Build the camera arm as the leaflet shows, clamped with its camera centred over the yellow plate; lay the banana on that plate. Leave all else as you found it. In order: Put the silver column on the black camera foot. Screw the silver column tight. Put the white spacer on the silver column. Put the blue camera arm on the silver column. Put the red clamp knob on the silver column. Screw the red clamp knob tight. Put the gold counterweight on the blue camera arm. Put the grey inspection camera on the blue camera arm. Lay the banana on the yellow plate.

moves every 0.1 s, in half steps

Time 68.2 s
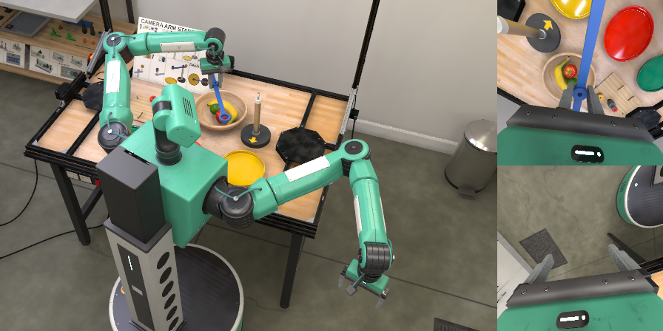C548 R594850435500600499417500555110e593800526 L480833649501600500402501480026e389795656

L586448474501534498500e595470493
L586448474501534498500e596476490
L587448475501534498500e597474483
L586448474500534500500e593460473
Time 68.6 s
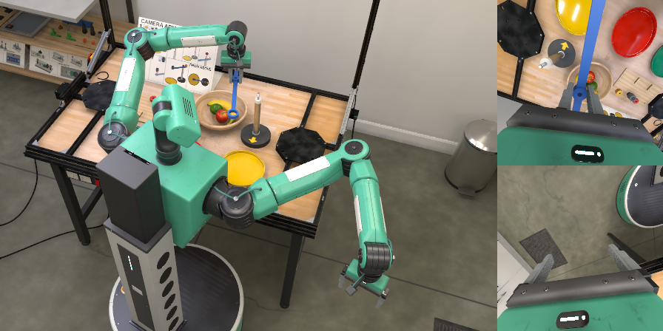C548 R594850434500600499417500555110e593800526 L500821643501600500400501507026e410789653

L576458476500532500500e580456467
L566472479501528498500e567472472
L543502486501518498500e545498487
L522530494501508498500
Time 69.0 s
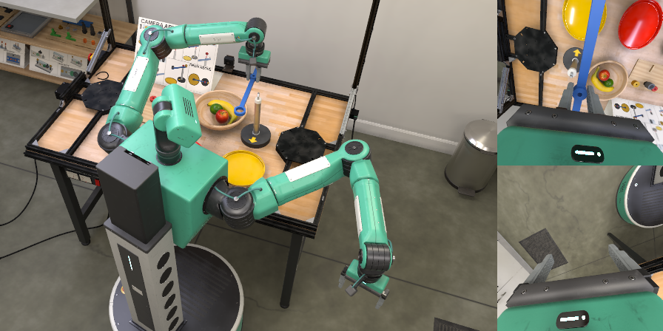C548 R594850434500600499417500555110e593800526 L515816639500600500404500527026e424782648

L505532498
L498518499
L496506498
hold
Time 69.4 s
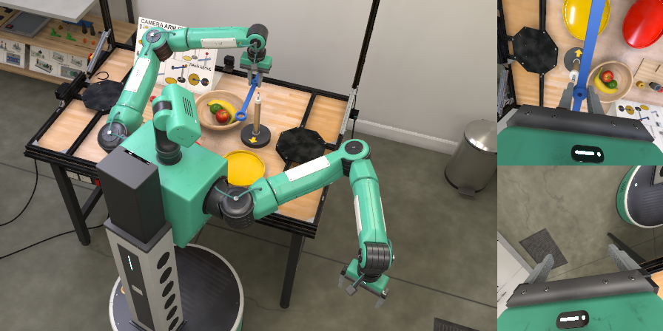C548 R594850435500600499417500555110e593800526 L516821639501600500404501528026e425785649

hold
hold
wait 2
L494498499
hold
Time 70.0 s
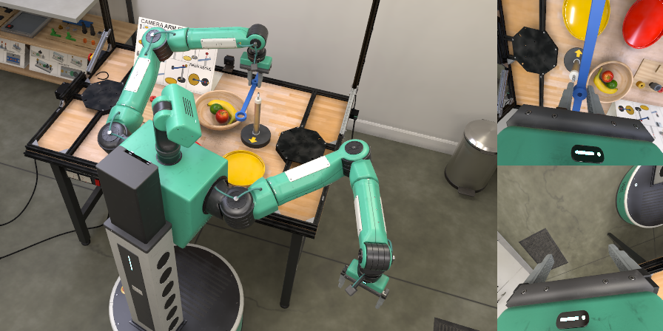C548 R594850434500600499417500555110e593800526 L516822639501600500404501528026e424785649

hold
hold
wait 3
L511514496
L523530493
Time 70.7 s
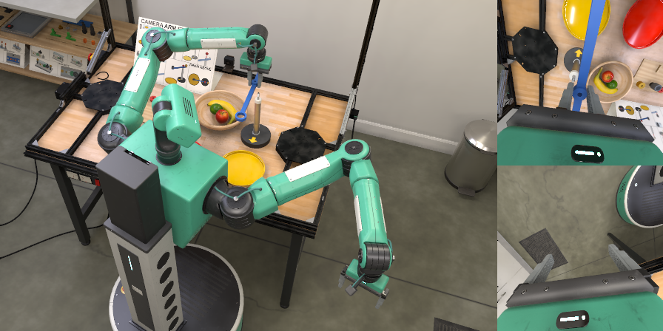C548 R594850434500600499417500555110e593800526 L517823639501600500404501527026e425786649

L520536494
L509534495
L499524497
L496516500
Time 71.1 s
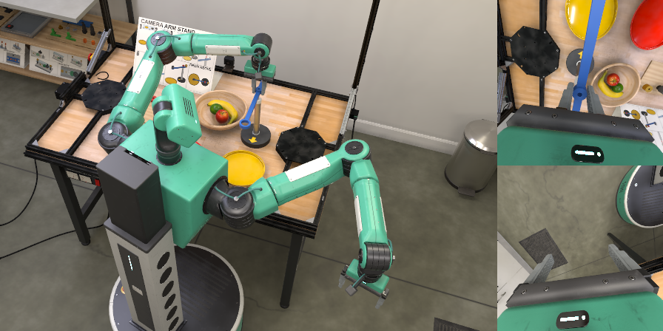C548 R594850434500600499417500555110e593800526 L520830638501600500404501528026e428789649

L496508500
hold
hold
hold
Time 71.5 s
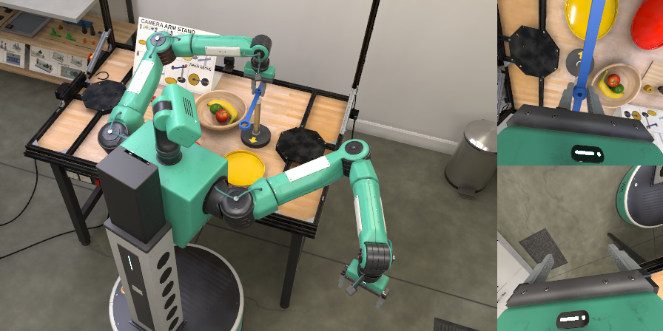C548 R594850434500600499417500555110e593800526 L520832638501600500404501527026e428790650

L498508499
L498522499
L496528498
L496526498
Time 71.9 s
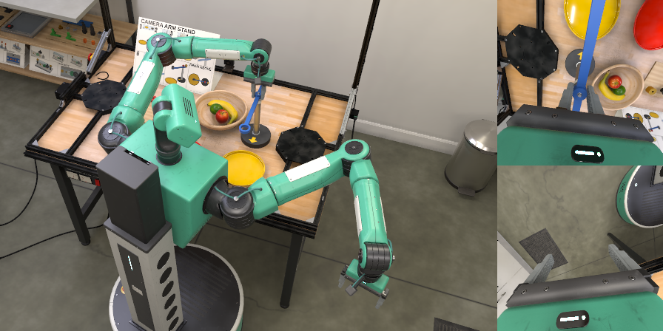C548 R594850435500600499417500555110e593800526 L520837638501600500404501527026e428792650

L498518499
L496512498
L496506498
hold
hold
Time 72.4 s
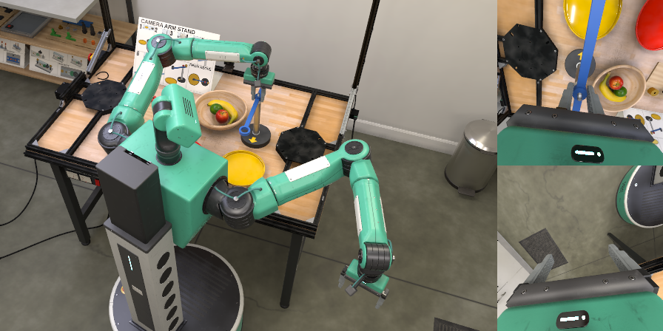C548 R594850434500600499417500555110e593800526 L520839638501600500404501527026e428794651

L498504499499500502511
hold
L496502498
hold
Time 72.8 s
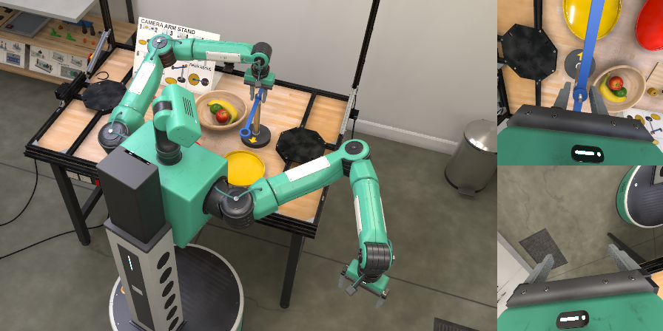C548 R594850435500600499417500555110e593800526 L520840638500600500404500527037e428794651

hold
hold
hold
L497470501
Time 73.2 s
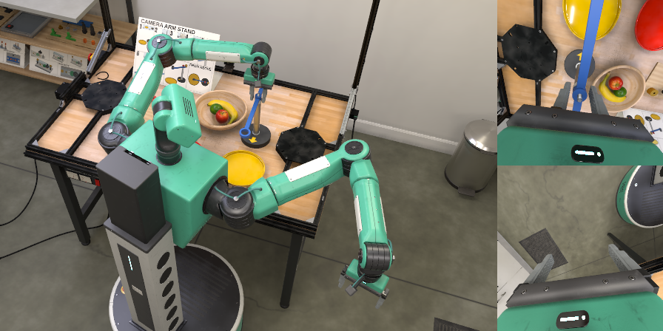C548 R594850434500600499417500555110e593800526 L520839638500600500404500527037e428794651

L495444502500500500506e498472490
L474434509501494498500e481466494
L453446519500488500500
L427484532498482499500
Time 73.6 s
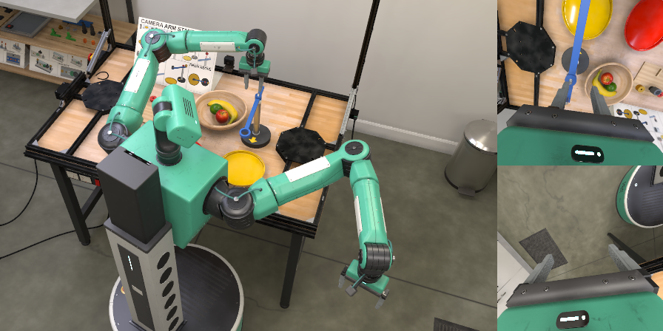C548 R594850434500600500417500555110e593800526 L513827641501600500402501521043e423788650

L413520539500478500500
L407536542500476500500
L408538541500476500500e411522518
L406538540500476500500e409522513
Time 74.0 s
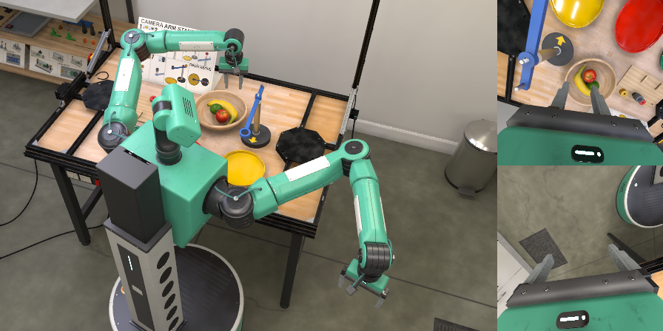C548 R594850435500600499417500555110e593800526 L493835650501600500400501503043e403792655

L406538540499476502500e412524507
L408538541499476502500e414526502
L408538541500474500500e409528498
L406538540500476500500e413532495
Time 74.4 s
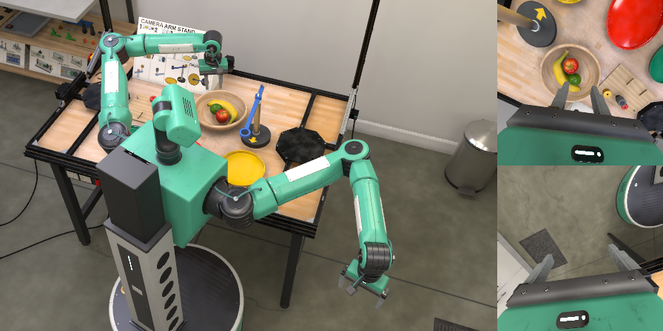C548 R594850435500600499417500555110e593800526 L473844660501600500401501484043e382797656

L408536541500476500500e415530489
L408538541500476500500e419528485
L408538541499476502500e421528481
L409536539499476502500e425530478
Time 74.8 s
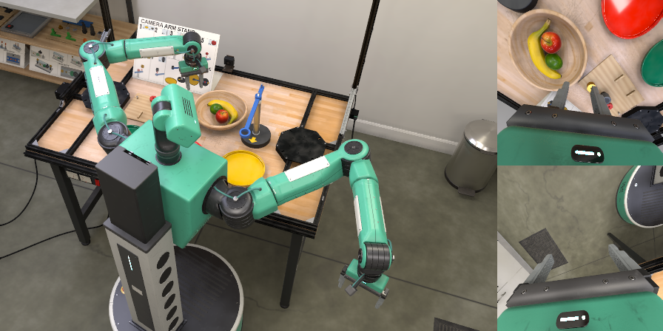C548 R594850434500600499417500555110e593800526 L453852669501600500406501466043e363804652

L409536539500476500500e426530474
L408538541500476500500e430528471
L408538541502476501500e437526470
L409538539502476501500e440522467
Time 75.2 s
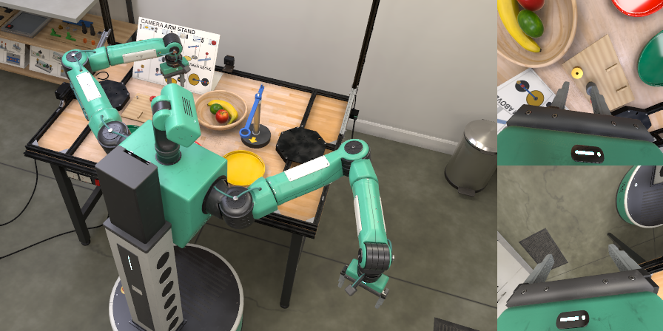C548 R594850435500600499417500555110e593800526 L433861678501600500414501449043e347810646

L411536540500476500500
L408536541500476500500
L411538540500476500500
L423542532499478502500
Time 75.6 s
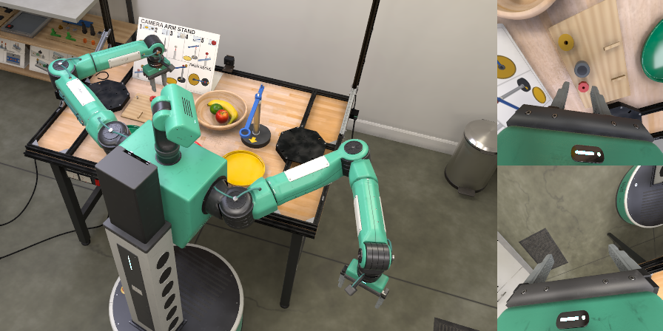C548 R594850435500600499417500555110e593800526 L413870687502600500425501434043e335816638

L439544526501482503500
L461546516502488501500
L480546506
L493534501
